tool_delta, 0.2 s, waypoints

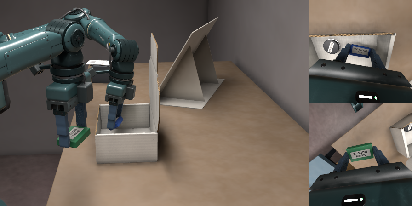R -171 352 872, 1 100 6, 29 -6 96, 69. L -116 445 1202, -17 98 4, 17 -1 98, 59. Base. Camera 500, 0 31 95, 100 0 0

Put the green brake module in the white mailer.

R500500500500500500490 L495499529500500500490 B500500500
